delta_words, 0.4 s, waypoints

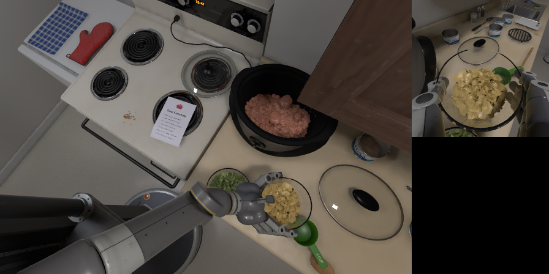R 142 720 14, 78 62 0, 2 -2 -100, 138, tips 0 -85 178, 30 83 180, 0 76 179, -30 73 179. Camera 879, -11 94 31, 99 12 0

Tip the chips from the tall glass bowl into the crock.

R left 21 up 65 away 26 tipnear 10 cw 1 tipleft 3 close 16t500515504i500492502m500484502r500485502
